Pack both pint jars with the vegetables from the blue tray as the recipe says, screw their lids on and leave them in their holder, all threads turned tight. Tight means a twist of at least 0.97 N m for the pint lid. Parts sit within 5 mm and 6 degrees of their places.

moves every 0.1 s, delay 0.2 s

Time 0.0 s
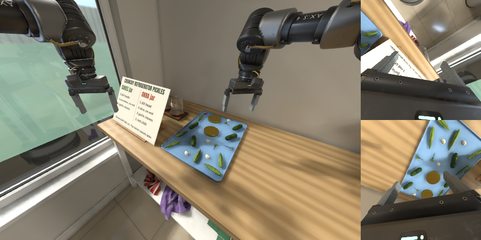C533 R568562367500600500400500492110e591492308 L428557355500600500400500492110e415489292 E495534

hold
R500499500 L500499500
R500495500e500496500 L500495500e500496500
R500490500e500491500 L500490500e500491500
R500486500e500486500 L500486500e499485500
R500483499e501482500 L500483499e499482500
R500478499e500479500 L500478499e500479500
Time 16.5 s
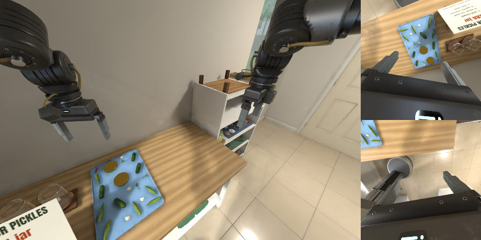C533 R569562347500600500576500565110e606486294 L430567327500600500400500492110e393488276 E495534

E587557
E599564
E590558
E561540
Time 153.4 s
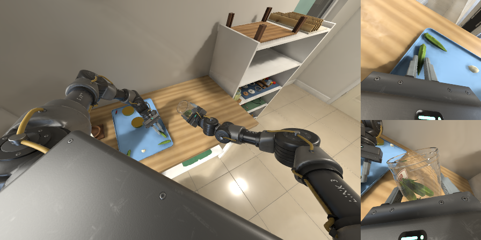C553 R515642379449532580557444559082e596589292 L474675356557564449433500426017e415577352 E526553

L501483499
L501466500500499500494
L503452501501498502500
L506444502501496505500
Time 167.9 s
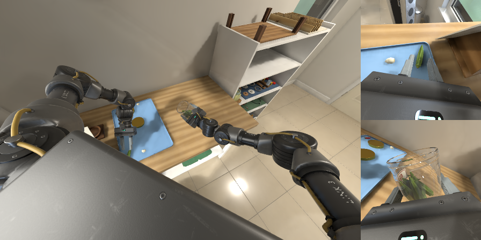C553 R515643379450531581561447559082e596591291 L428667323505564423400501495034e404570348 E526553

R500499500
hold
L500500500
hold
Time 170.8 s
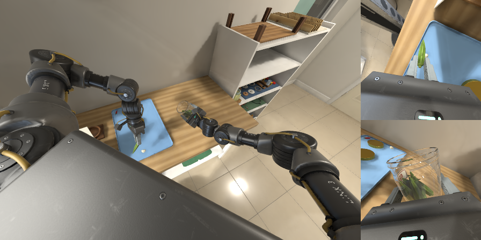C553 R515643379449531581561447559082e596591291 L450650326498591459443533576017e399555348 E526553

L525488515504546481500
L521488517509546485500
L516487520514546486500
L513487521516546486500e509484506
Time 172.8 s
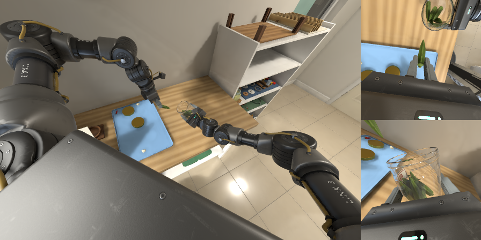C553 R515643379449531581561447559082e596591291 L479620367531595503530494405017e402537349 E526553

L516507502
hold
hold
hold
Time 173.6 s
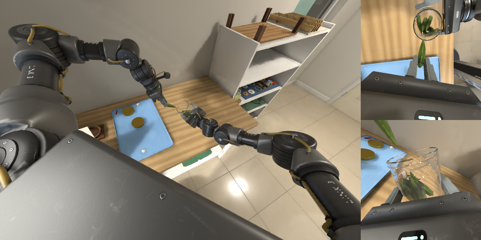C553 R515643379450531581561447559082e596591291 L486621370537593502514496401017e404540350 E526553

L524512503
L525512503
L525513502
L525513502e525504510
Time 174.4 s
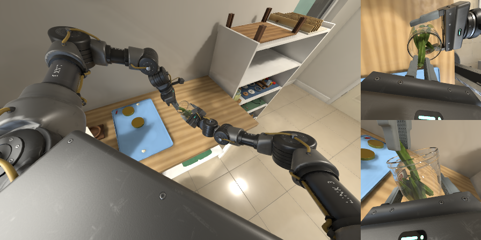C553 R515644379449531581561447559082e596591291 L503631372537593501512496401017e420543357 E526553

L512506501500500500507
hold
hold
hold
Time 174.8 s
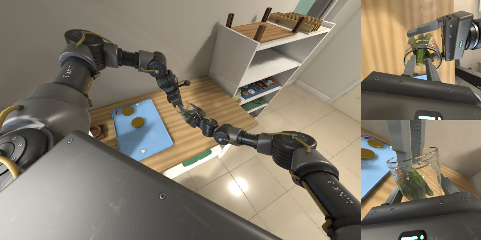C553 R515644379449531581561447559082e595592291 L510634373537593500512496401024e428546360 E526553

hold
hold
L491486497
R500498499501499500500 L480476493
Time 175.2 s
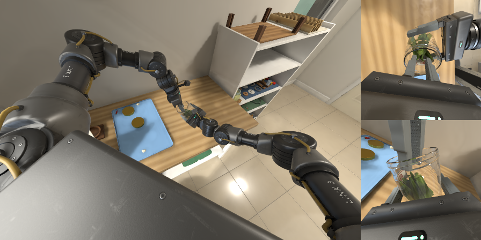C553 R515644379449531581561447559082e596592291 L510634373537593501512496401024e429546360 E526553

L467484482500497502500
L457502470500494506500
L452517462499493509500e475501491
R500500499500501502500 L452526459499492510512e479507492
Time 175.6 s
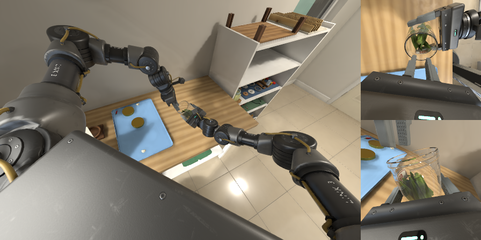C553 R515643379449530580561447559082e596592291 L500629368535594502515496401024e420543357 E526553

R498501499499502508500 L451530458498492510500e481512492
R494502498498504514500 L451530458498492510500e481515492
R492502498498504515500 L450529458498492510500e484514494
R493502497498503513500 L450530457498492510500e486516493
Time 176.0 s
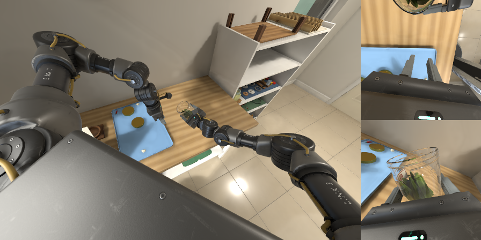C553 R513644379448526581568454558082e594595289 L477640350520598504528498404036e408547353 E526553

R496500498499502507500 L451530457497492510500e487519493
L453531459497492510500e486526491
L460534466497494508500e486531488
L470535474498495506500
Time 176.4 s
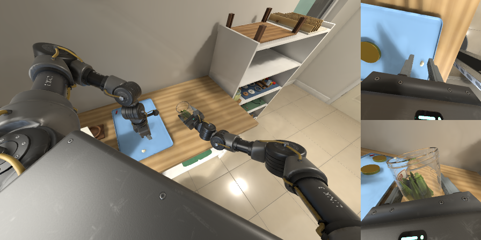C553 R512644378448522583574464556082e593600287 L460651335507600502538499408036e404552351 E526553

L482535485
L494529494
L500518499
hold
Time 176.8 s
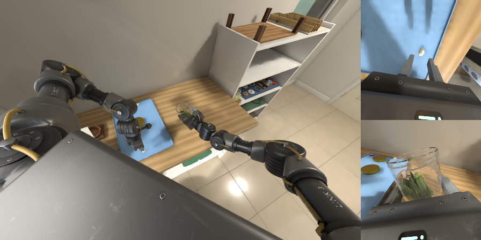C553 R512645378448522583574463556082e593600287 L449667326500600500544500410036e400566346 E526553

hold
R500499499
hold
hold
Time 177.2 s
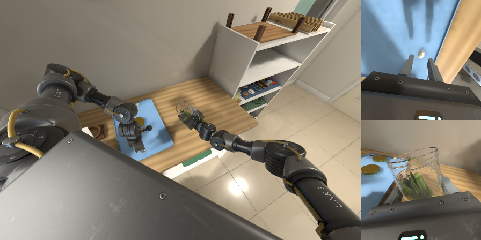C553 R512645378448522583574463556082e592600287 L449669326500600500543500410036e399567346 E526553

L501507500500508500500
L501514500500514501500
L501520500500511501500
L500521500500505500500
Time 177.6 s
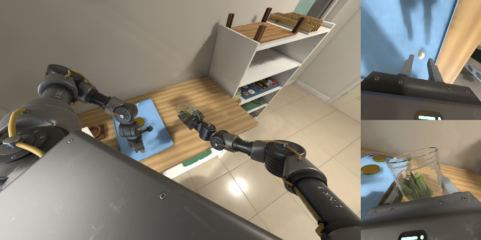C553 R512645378448522583574463556082e592600287 L449671326500600500537500407036e400568346 E526553

L500515499
L500507499500500500479
hold
hold
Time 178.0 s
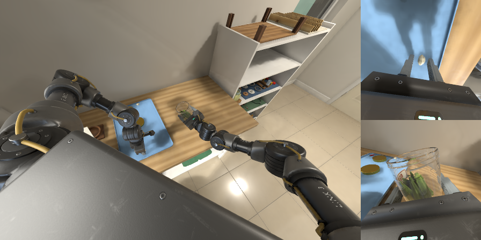C553 R512645378448522583574463556082e592600287 L449678326500600500530500405036e401572346 E526553

hold
L500497500
L500483500
L501466501500500499500e495478502
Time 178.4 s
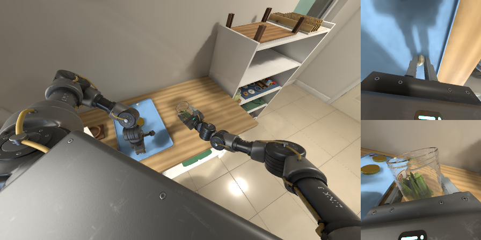C553 R512645378448522583574463556082e592600287 L449678326500600500530500405018e402573346 E526553

L505452505501500498500e492469503
L510446511501500496500e492465500
L517443521501500494500e488463498
L522444529501500491500e486464493
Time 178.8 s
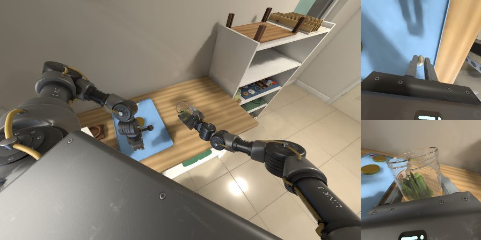C553 R512644378448522583574463556082e592600287 L451663327502600501530500405018e399565346 E526553

L527445534502500489500
L530448536502500489500
L536451537502500489500
L542456537502500489500
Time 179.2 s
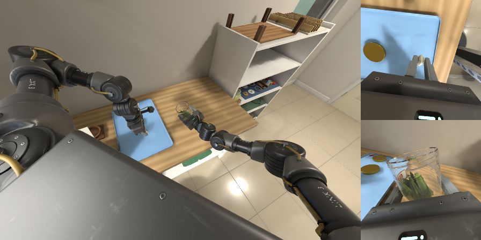C553 R512645378448522583574463556082e592600287 L460641339515599503530498405018e394551344 E526553

L548463537502500490500
L552470536502500491500e530484517
L556477535501500493500
L558482533501500493500
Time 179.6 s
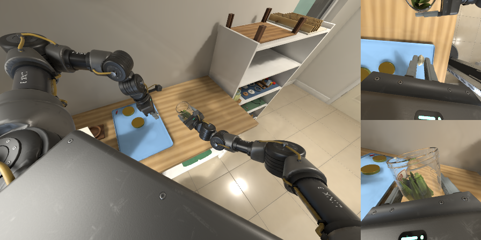C553 R512645378448522583574463556082e592600287 L477624354529596505530496405018e397543346 E526553

L557489530501500494500
L551496526501500495500
L535508516501500497500
L520516507
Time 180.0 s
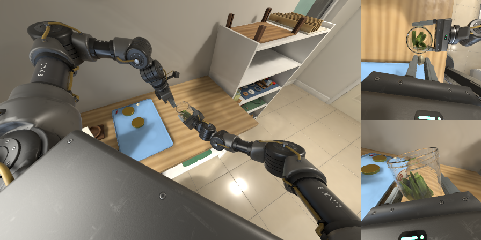C553 R512645378448522583574463556082e592600287 L500618368537593506529494405018e413540354 E526553

L508514502
hold
hold
hold
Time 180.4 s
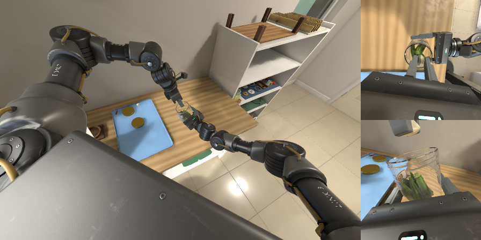C553 R512645378448522583574463556082e592600287 L508623371539592506529494405018e423543358 E526553

hold
hold
L505511499500499499500e503503501
Re500499502 L509522500
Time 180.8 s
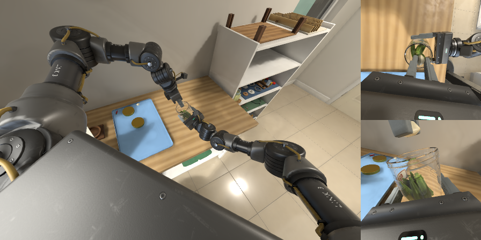C553 R512645378448522583574463556082e592600287 L508623371539592506529494405018e422543358 E526553

L510524501501499499500
L509520501501499500510
L504513500500499500509
hold
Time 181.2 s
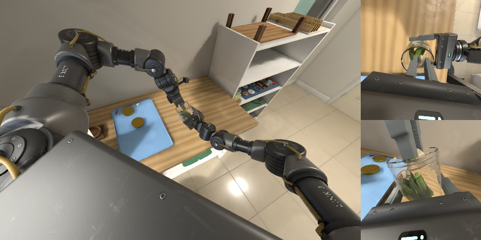C553 R512645378448522583574463556082e592599287 L512631371540592507531495405022e427547359 E526553

hold
L500499499
hold
hold
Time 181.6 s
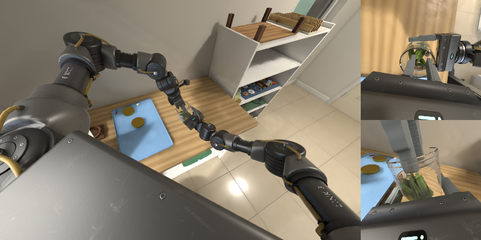C553 R512645378448522583574463556082e592599287 L512632371540591507531494405027e427547359 E526553

hold
hold
hold
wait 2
L500500499
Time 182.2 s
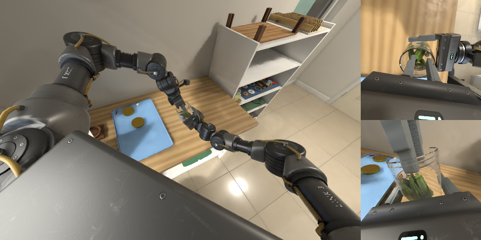C553 R512645378448522583574463556082e592599287 L512632371540591507531494405027e427547359 E526553

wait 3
L491486500
L481475502501499500500
L464477511501494500500
L450489520501488500500
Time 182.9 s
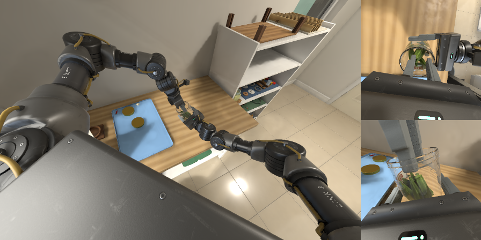C553 R512645378448522583574464556082e592599287 L511631371540591507531494405027e425547359 E526553

L441498528501485500500
L438504532501483499495
L438507533501483499500
L438507532501482500500
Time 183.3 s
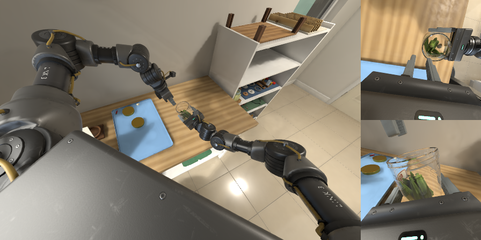C553 R512645378448522583574463556082e592599287 L493625379538591514544496410027e409544353 E526553

L439506531501482500500e470503479
L438508529501482500500e471504479
L435511526502481500500e474505478
L435514521502480500500
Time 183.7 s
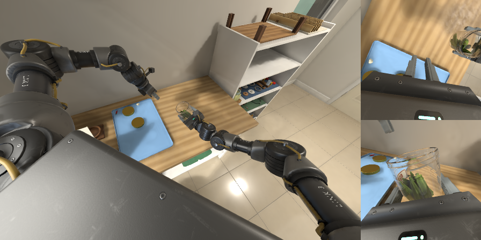C553 R512644378448522583574463556082e593599287 L467627392535591524565496424022e393547344 E526553

L434517515503480500500
L433520510503479500500
L435523504503479500500
L435525500503478500500
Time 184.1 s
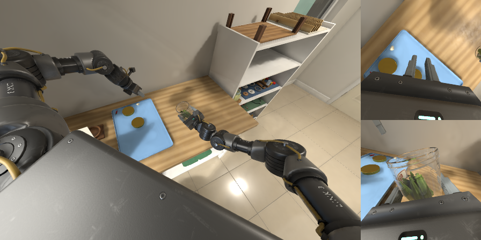C553 R512645378448522583574463556082e593599287 L437634402525590537585497448022e380551332 E526553

L435526498503478501500
L434527497502478501500
L435527498503478500500
L438528498503479500500
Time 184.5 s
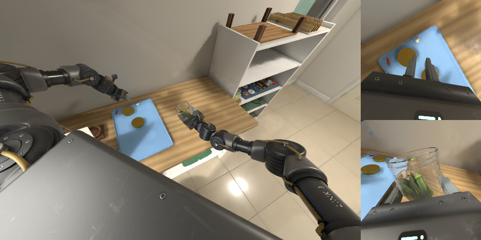C553 R512644378448522583574463556082e592599287 L410645403512588546597499476022e373554323 E526553

L448531498502483501500
L462534498502487501500
R501499500500500501500 L479534499501492501500
L494529499e512510515
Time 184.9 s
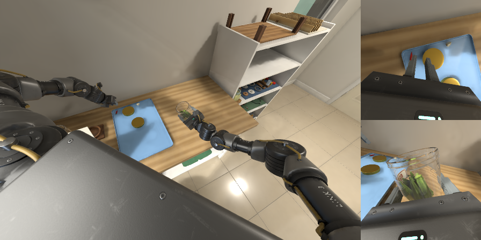C553 R512644378448522583574463556082e593599287 L388656402500587549600499501022e372556321 E526553

L501517500
hold
R500499499
hold
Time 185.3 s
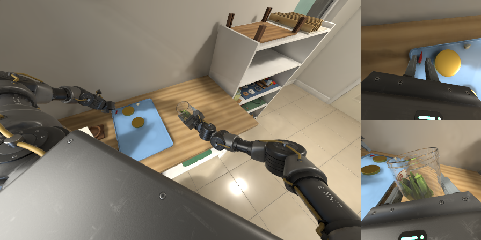C553 R512644378448522583574464556082e593599287 L383667402496587550600500508022e375560326 E526553

hold
L501510500500500500504
L502520501
L502523502500501500500
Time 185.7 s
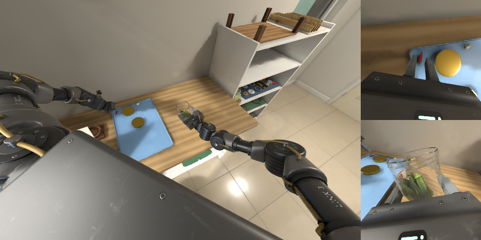C553 R512644378448521583574464556082e593600287 L382667402496587550600500508022e376560326 E526553

L501518503
L500511502
L500506501500500500482
hold
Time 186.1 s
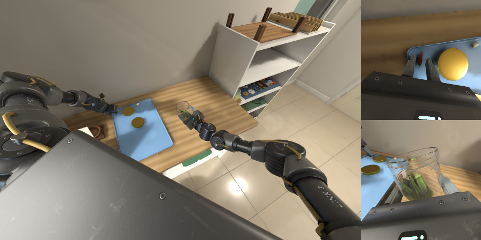C553 R512645378448522583574464556082e592600287 L383675402496587550600500507026e380565330 E526553

hold
hold
hold
hold
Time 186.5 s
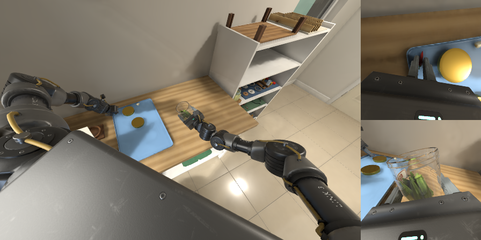C553 R512644378448521583574464556082e592600287 L383677403496587550600500507010e381566331 E526553

L500496500500500500497
L501482499
L504466499
L515455500500502499500
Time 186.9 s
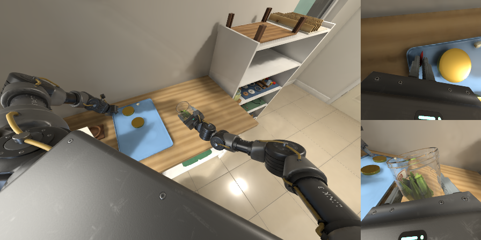C553 R512645378448522583574464556082e592600287 L383676403496587550600500507009e381566331 E526553

L530454502499505497500
L549463503498508496500
L563474504497511495500
L570482505497512494500
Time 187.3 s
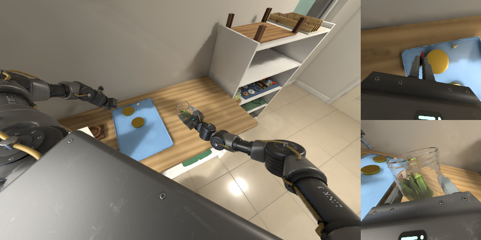C553 R512644378448521583574464556082e593600288 L394657404502587549600497501009e374557325 E526553

L570484505496511494500
L570483503496511494500
L570481500496512494500
L568479494496512495500
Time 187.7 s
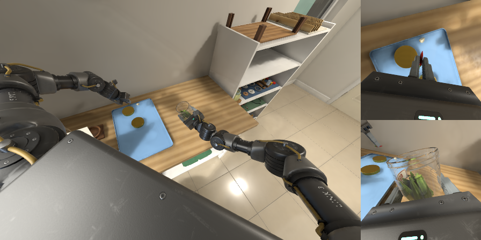C553 R512645378448522583574464556082e592600287 L422650405517589543598488485009e380556331 E526553

L567477489496511495500
L565475485496511496500e519491518
L563475482495512496500e522489519
L564473480495512497500
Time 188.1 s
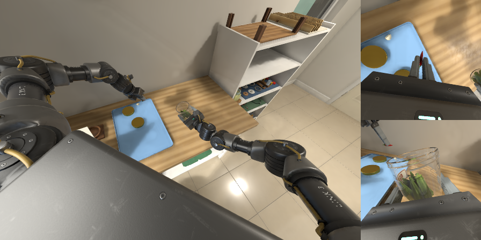C553 R512644378448521583574464556082e592600287 L447642403528589536594481473009e386555337 E526553

L563473477495512497500
L560472473496511498500
L557471468496512499500
L554469464495512500500e529481517
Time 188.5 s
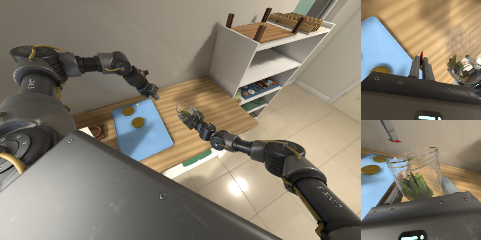C553 R512645378448521583574464556082e592600287 L472632394537590524588475458009e395551345 E526553

L550470461495512501500
L547474461496511501500
L543481465497510501500
L532498478497507501500
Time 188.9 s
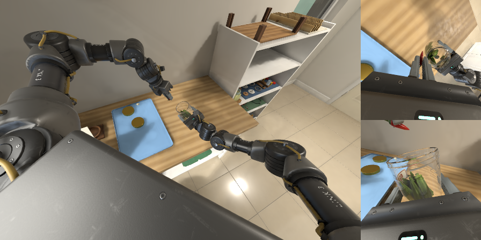C553 R512644378448521583574464556082e592600287 L494619379540591513580473446009e408544352 E526553

L519512491
L509514499
hold
hold
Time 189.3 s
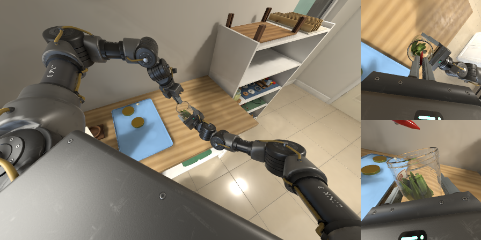C553 R512644378448521583574464556082e592600287 L505620371539592507576472441009e419543357 E526553

hold
hold
hold
L506513502500498500500
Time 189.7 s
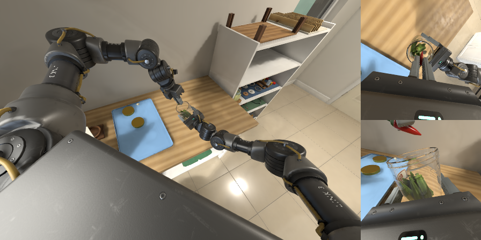C553 R512644378448521583574464556082e592599287 L506620372539592507575472441009e420544357 E526553

L511525504499496500500
L513530503e516515506
L511525502500498500508e513511505
L506515501500499500500
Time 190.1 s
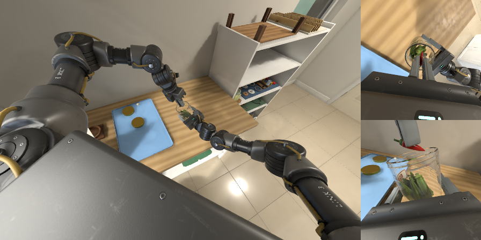C553 R512644378448522583574464556082e593600287 L509627373539592507577471444009e423547358 E526553

L502505499500500500500
hold
hold
hold
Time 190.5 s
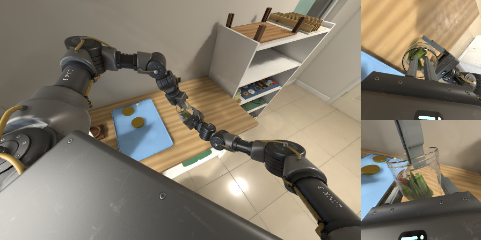C553 R512645378448521583574464556082e592600287 L511632373539592507578471444017e426550359 E526553

hold
L495486499
L490473497
L490468497
L493473497
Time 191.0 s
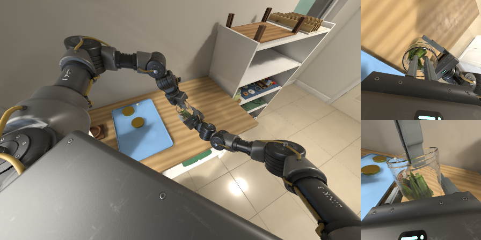C553 R512645378448521583574464556082e592600287 L510631373539592507578472444017e425549359 E526553

L497483499
hold
hold
hold
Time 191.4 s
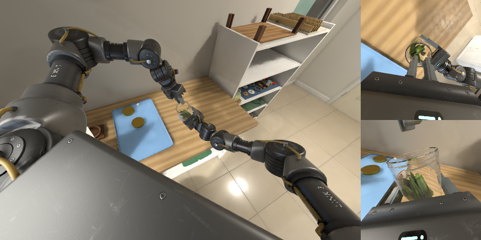C553 R512645378448521583574464556082e592600287 L508620372539592508578471444017e422543358 E526553

hold
B500500495
B500500481
R502499499 L502500499 B500500463
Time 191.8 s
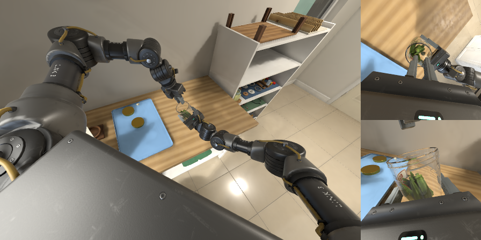C553 R512645378448522583574464556082e592600287 L507620372539592507578471444017e421543358 E526553

L504500499 B500500450
B500500446
B501500453
B501500468
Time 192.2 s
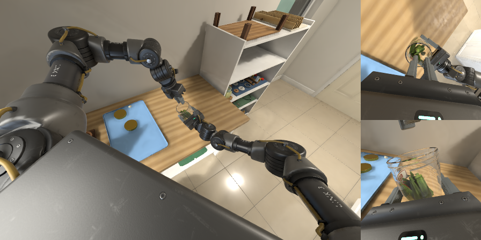C553 R512645378448522583574464556082e594600285 L508620372539592507578471444017e425543359 E526553

hold
R495499500 L495500500
hold
hold
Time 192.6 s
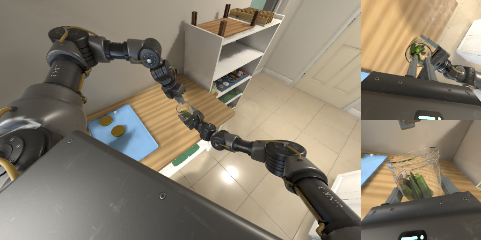C553 R512645378448521582574464557082e592600287 L508620372539592507578472444017e421543358 E526553

L502499499
hold
hold
hold
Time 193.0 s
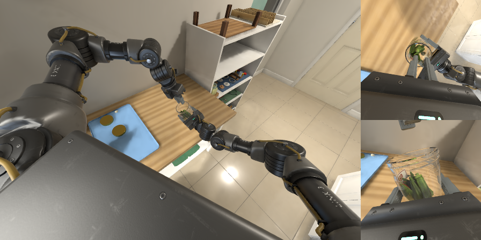C553 R512645378448521583574464556082e592600287 L507620372539592507578472444017e421543358 E526553

L496500500500499500527
L484504504501494500500
L468509508503489501500
L451514512504483502500
